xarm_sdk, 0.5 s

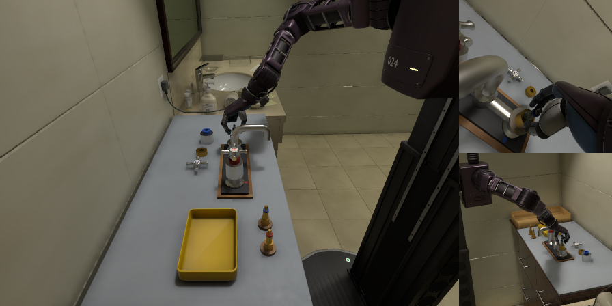R 438 -273 927, 0 0 -100, 99 -11 0, 24, tips 13 21 104, 20 58 105, 5 57 105, -8 33 56, -18 33 50. Base. Camera 504 477 1321, -5 -84 -54, -100 8 -3
arm.set_servo_cartesian([437.9, -272.9, 926.8, 179.8, -0.1, 83.5])
arm.set_gripper_position(257)
arm.move_thumb(12.7, 20.7, 104.1)
arm.move_index(19.9, 58.1, 105.2)
arm.move_middle(5.5, 57.1, 105.1)
arm.move_ring(-8.2, 33.1, 55.7)
arm.move_little(-17.8, 32.9, 50.2)
base.move(0.0, 0.0, 0.0)

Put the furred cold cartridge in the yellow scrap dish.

arm.set_servo_cartesian([438.9, -273.1, 927.3, 179.8, -0.1, 83.5])
arm.set_gripper_position(164)
arm.move_thumb(12.7, 24.7, 104.0)
arm.move_index(19.9, 53.1, 105.3)
arm.move_middle(5.5, 52.1, 105.1)
arm.move_ring(-8.2, 34.2, 55.7)
arm.move_little(-17.2, 33.0, 50.5)
